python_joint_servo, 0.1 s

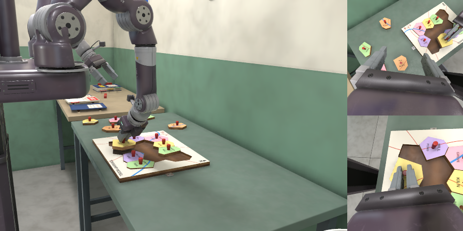R joints -14 35 76 66 88 44 4, 288 27 69, -16 67 -73, 97 23 -1, 13. L joints 58 26 20 131 83 43 -8, 318 319 253, 55 -40 -73, -69 -71 -13, 94. Torso joints 836. Base. Camera -36 -1005 431, 45 86 -25, 89 -46 2
right.servo_j([-0.244, 0.608, 1.333, 1.160, 1.532, 0.761, 0.074])
right.gripper.move(0.013)
left.servo_j([1.019, 0.459, 0.354, 2.286, 1.456, 0.754, -0.134])
left.gripper.move(0.094)
torso.move(0.836)
base.move(0.000, 0.000, 0.000)

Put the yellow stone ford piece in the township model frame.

right.servo_j([-0.242, 0.612, 1.336, 1.155, 1.532, 0.761, 0.065])
right.gripper.move(0.000)
